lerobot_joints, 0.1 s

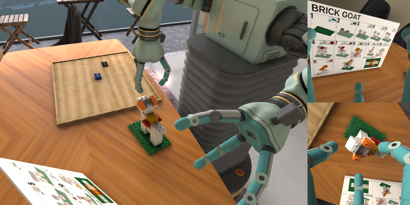R joints 97 9 -85 92 -122 117 129, 464 32 961, 0 0 -100, -10 100 0, 75, tips 0 -47 147, 39 22 147, -39 23 147. L joints -37 98 38 130 -161 54 24, 539 399 1049, 92 -2 -39, 30 -57 76, 142, tips 0 82 147, 71 -41 147, -71 -41 147. Torso joints 289. Base. Camera 718 524 1345, -38 -66 -65, -88 47 4
{"right_j1.pos": 97.4, "right_j2.pos": 8.6, "right_j3.pos": -85.2, "right_j4.pos": 92.5, "right_j5.pos": -122.2, "right_j6.pos": 117.4, "right_j7.pos": 129.4, "right_grip.pos": 53, "right_thumb_x.pos": 0.0, "right_thumb_y.pos": -46.9, "right_thumb_z.pos": 147.2, "right_index_x.pos": 39.1, "right_index_y.pos": 22.3, "right_index_z.pos": 146.8, "right_middle_x.pos": -39.2, "right_middle_y.pos": 22.6, "right_middle_z.pos": 146.9, "left_j1.pos": -37.0, "left_j2.pos": 97.5, "left_j3.pos": 37.6, "left_j4.pos": 130.5, "left_j5.pos": -161.4, "left_j6.pos": 53.8, "left_j7.pos": 23.7, "left_grip.pos": 100, "left_thumb_x.pos": 0.0, "left_thumb_y.pos": 82.0, "left_thumb_z.pos": 146.6, "left_index_x.pos": 71.1, "left_index_y.pos": -41.0, "left_index_z.pos": 146.5, "left_middle_x.pos": -71.1, "left_middle_y.pos": -41.0, "left_middle_z.pos": 146.5, "t1.pos": 288.6, "forward.pos": 0.0, "left.pos": 0.0, "turn_left.pos": 0.0}

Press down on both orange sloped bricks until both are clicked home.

{"right_j1.pos": 100.2, "right_j2.pos": 9.7, "right_j3.pos": -82.1, "right_j4.pos": 99.3, "right_j5.pos": -120.0, "right_j6.pos": 120.8, "right_j7.pos": 134.1, "right_grip.pos": 87, "right_thumb_x.pos": 0.0, "right_thumb_y.pos": -74.4, "right_thumb_z.pos": 147.2, "right_index_x.pos": 64.1, "right_index_y.pos": 36.4, "right_index_z.pos": 146.8, "right_middle_x.pos": -63.7, "right_middle_y.pos": 36.6, "right_middle_z.pos": 147.0, "left_j1.pos": -37.0, "left_j2.pos": 97.6, "left_j3.pos": 37.6, "left_j4.pos": 130.5, "left_j5.pos": -161.4, "left_j6.pos": 53.8, "left_j7.pos": 23.7, "left_grip.pos": 100, "left_thumb_x.pos": 0.0, "left_thumb_y.pos": 82.0, "left_thumb_z.pos": 146.6, "left_index_x.pos": 71.1, "left_index_y.pos": -41.1, "left_index_z.pos": 146.5, "left_middle_x.pos": -71.1, "left_middle_y.pos": -41.0, "left_middle_z.pos": 146.5, "t1.pos": 288.6, "forward.pos": 0.0, "left.pos": 0.2, "turn_left.pos": 0.0}
